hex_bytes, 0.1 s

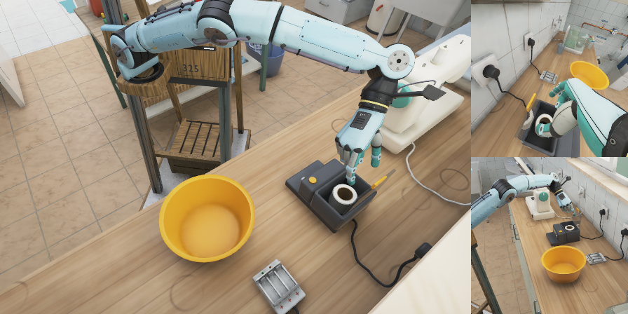R 285 526 378, 24 91 -33, -81 0 -58, 45, tips 15 6 124, 15 88 125, 6 44 74, -10 40 66, -22 40 58. Camera 723, -1 78 63, 100 2 0

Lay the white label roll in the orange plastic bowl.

7D07FF8607F77A97FE6158007CE80080082E801800800800800800800800800800
